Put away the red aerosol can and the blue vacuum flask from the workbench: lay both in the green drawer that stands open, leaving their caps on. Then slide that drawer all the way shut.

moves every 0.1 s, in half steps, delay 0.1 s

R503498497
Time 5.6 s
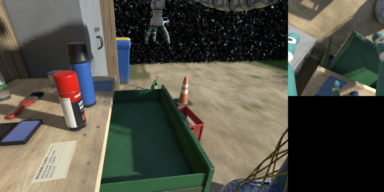C527 R523528506500600500512500401142t500418647i571541647m429541647e580465475

R503502497
R503514497e497518501
R503532499e498536499
R503552499e498554499
R503564499e498564499
R503564497e498564499
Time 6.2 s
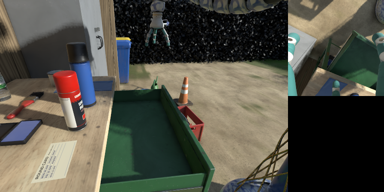C527 R523532506500600500512500401142t500418647i571541647m429541647e580469475

R503560497e498562499
R503556497e498560499
R503556497e498560499
R503552497e497558501
R503542499e497550501
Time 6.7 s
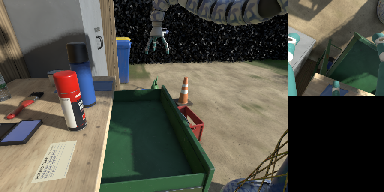C527 R523545506500600500512500401142t500418647i571541647m429541647e580481475

hold
hold
hold
hold
R502498496
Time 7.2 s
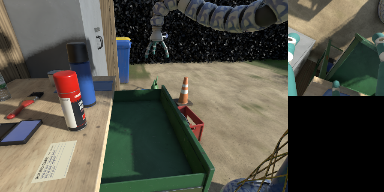C527 R523550506500600500512500401142t500418647i571541647m429541647e580487475

R497498486503508503500
R494500474505516504500e512512498
R485500457508526508500e518520499
R481500442510536508500e522532500
R476500432511544511500e514536497
R472500421512546513500t500501500i499499500m501499500e512536487
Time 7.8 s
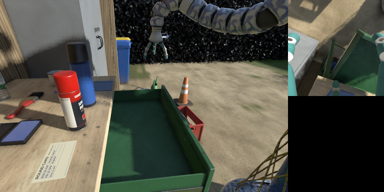C527 R521550501497600504500504400142t500418647i571541647m429541647e583490475

R473502419509548515500i499500500m501500500
R473504419508548518500
R473502419507550520500
R472502421504550521500
R471500419503548523500
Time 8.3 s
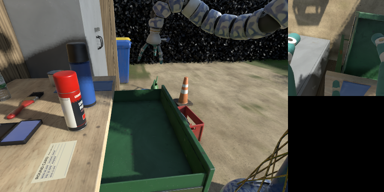C527 R514551487490599513468510406142t500419647i570541647m430541647e585495471

R473502419502548522500
R473502419499546523500
R471500419498546525500t500501500i499499500m501499500
R470500421496546526500i500499500m500499500e491542459
R471500419495546528500
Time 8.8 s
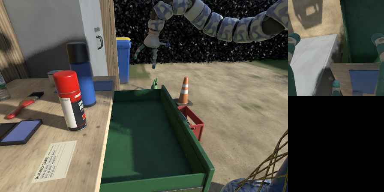C527 R508552472481596520438504421142t500419647i569540647m431540647e585499464

R472498417492544529500e496526462
R473500418490544528500t500501500i499500500m501500500e499516461
R473500418490542530500t500501500i499500500
R475502418488542530500t500500499
R473502418485540531500t500499500
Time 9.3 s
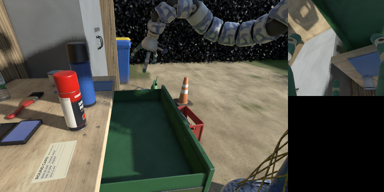C527 R501552456470592523418488444142t500421647i568539647m432539647e584504456

R473500419483540530500t500499500e500526459
R473500419481540531500t500500501e499524461
R473498419479538530500t500501500
R474500420477538529500
R477500419475536529500t500501500i499499500m501499500
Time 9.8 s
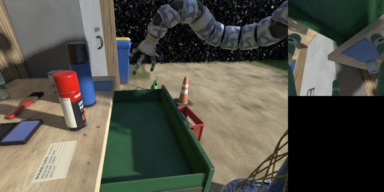C527 R495552441458588524411465470142t500421647i568540647m432539647e583510448

R476500421473534530500i500500499m500500499
R476500421471534529500
R476500421469532528500i501500500m499500500
R476500421469532528500i500500501
R478500422467532528500i499500500
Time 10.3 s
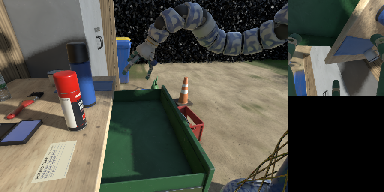C527 R490552426447582520416446499141t500421647i568539646m432539646e583518438

R477498424465530527500i499500500m501500500
R477498424464530524500
R478498426462528523500i499499500m501500500
R479500424460528523500t500501500i500499500
R479500424460526523500
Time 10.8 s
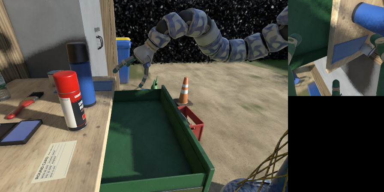C527 R484552411437576514429436529140t500421647i567539647m433539647e584526427

R481500425459526522500i501500500e511538446
R481500425457524521500i499500500m501499500
R480500427457522519500i499500500
R481500425456522518500
R482500428455520516500
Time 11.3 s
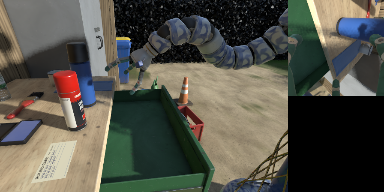C527 R479552396428569505446439558138t500423647i566538647m434538647e585533416

R480498427455520516500t500501500i499500500m501500500
R482498428453520513500i501500500m500501500
R482498428452518512500i501500500
R481496430452518512500m499500500
R483498430451516510500i499500500m501499500
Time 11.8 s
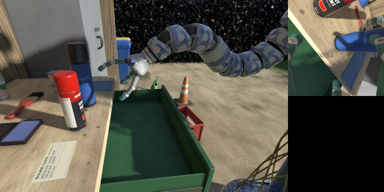C527 R475552382421562495461457581137t500424647i567538647m434539647e587539403

R483498430451516510500i499500500m500499500e509520446
R483498430451514508500
R485500436454512507500
R486498440456512506500
R491498453465508505500
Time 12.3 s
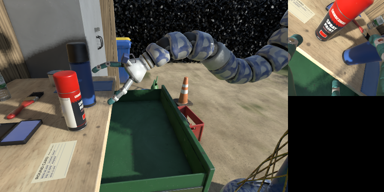C527 R471552369417554485473484595136t500424647i566538647m434538647e588543392

R494496467474506505500
R498496480
R500498489493502501500
hold
hold
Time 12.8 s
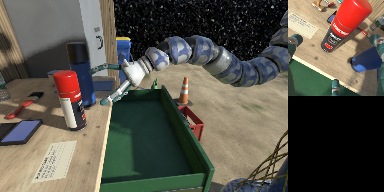C527 R469552363415548480477500597136t500424647i566538647m434538647e589544386

hold
hold
hold
R503498497
R504498495
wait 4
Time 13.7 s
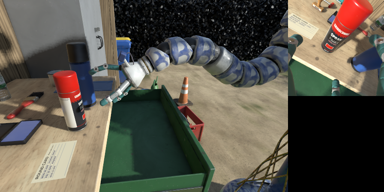C527 R469552362415548480477500597136t500424647i566538647m434538647e590544386

R493502497500500506500t500502500i497498501m503499501
R483508495497500514500t500508502i490494503m510495503
R466518493494500526500t500504501i495497502m506497502
R454526492491500533500t500512502i485491503m516491503
R441530491490500541500t500501500i498499500m502499500
R431532489491500544500t500511501i485492501m514492501
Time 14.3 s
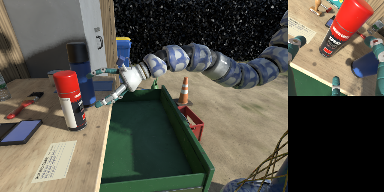C527 R464554361411539479477500597118t500431649i557533650m443533650e590548386

R425532488490500541500t500498499i504502498m496502498
R421530487492500536500t500509499i490494499m510494499
R421520487493502527500t500499498i505503498m495503498
R424514486497502518500t500511499i490494499m510494499
R426504485t500501499i503501498m497501498
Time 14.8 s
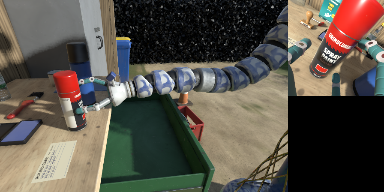C527 R449560359404515477476500597099t500440648i549528649m452528649e582552388

R431498484t500511499i489493498m511493498
R443498487t500519498i478487496m522487496
R453494489t500524497i473484494m527484494
R468494493t500492500i511506500m489505500
Rt500488500i523510501m478508500
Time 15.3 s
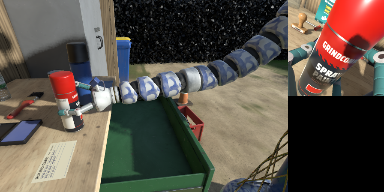C527 R437561356403511477477500597066t500452647i530520645m469522646e569546387

R491494501t500487499i527511500m474510499
Rt500495499i509504499m491504499
Rt500514500i491495500m510494500
Ri489494501m512493501
Rt500512500i489494500m511494500
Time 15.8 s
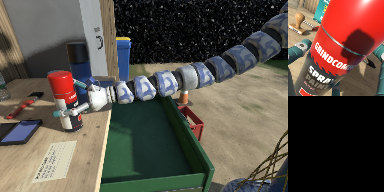C527 R434561356403511477477500597099t500444646i550528646m450529646e567543387

Rt500494500i490494500m511494500
Rt500489500i490494500m511494500
Ri489494500m510494500
Ri489494500m510494500
Rt500516499i487493496m513492496
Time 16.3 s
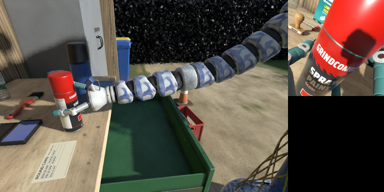C527 R434561356403511477477500597073t500444647i534519647m467519647e567543387

Rt500531495i475486487m526485487
Rt500539490i467481479m534480479
Ri475483484m527479482
Rt500532490i483482490m518478488
R506494496i491485495m510482494
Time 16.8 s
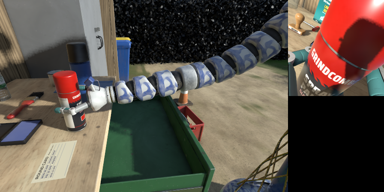C527 R434561356403511477477500597026t500462644i506510636m494512637e566543386

R510484498i491484494
R513472499m510481491
R516460502t500524492i493485493m508481491
R520452504t500524492i493485493m509481490
R522448505i494485494m508482491
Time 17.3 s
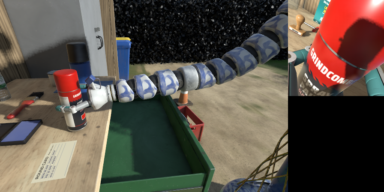C527 R435559356403511477477499597024t500464644i506509639m493511639e568545387

R519460501t500524492i497486495m506482493
R513476501i498486496m504483494
Rt500525492i499486497m503483495
hold
hold
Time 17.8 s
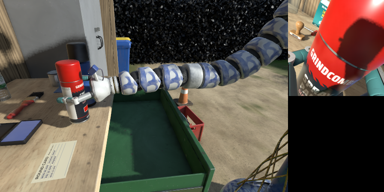C527 R438552357403510477477500597026t500461644i506509639m493511639e571546386

R518500499501500492500t500526492i499485497m502481495
R538504503503500482500e525504502
R564512507504502469500i500485497m502481495e543504500
R582512512506504459500e550498499
R595516515508504454500i502485497m501481495e552494495
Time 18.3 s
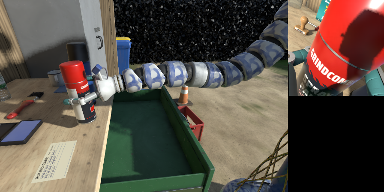C527 R443554357405520478477500597027t500461645i507509640m492511640e575547386

R605520519508504449500e548488494
R607522518509504447500i503485498m499481496e540482493
R610522517509504446500e530476491
R609526514510504444500e521472491
R609526514510504444500t500527491i503484497m499480495
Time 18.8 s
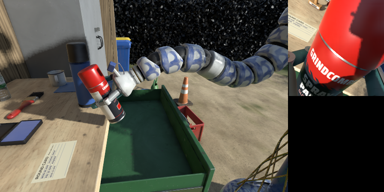C527 R464560360416551482480502598028t500460645i508509640m492511641e584545385

R605532513510504444500
R601534513510506444500i504484498m498480496
R597544512510506444500i503483497m499480495
R592550512510504444500t500529490i502483497m500479495
R589560511510504444500
